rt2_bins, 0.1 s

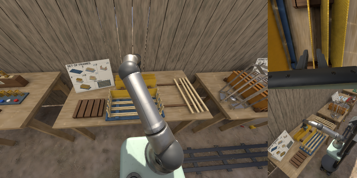R 668 82 138, 0 0 -100, 100 0 0, 22. Base. Camera 10 145 761, 64 -4 -77, -6 -100 0

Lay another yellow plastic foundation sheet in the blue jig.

0 128 128 123 128 128 128 205 128 128 128
